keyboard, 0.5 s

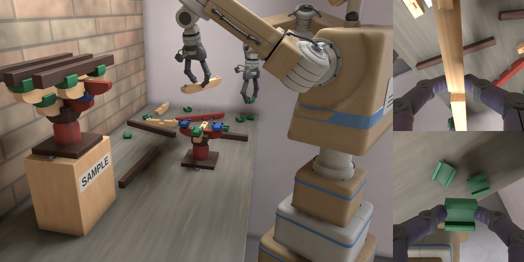R 241 380 1331, 1 100 0, 72 0 70, 26, tips 0 -20 146, 0 23 147. L 10 249 1080, 15 97 21, -80 0 60, 12, tips 0 12 145, 0 -16 146. Base. Camera 487, 0 37 93, 100 -1 0

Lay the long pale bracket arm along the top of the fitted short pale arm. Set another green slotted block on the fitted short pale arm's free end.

R> x15 L> x12 B 11 -10 6.3
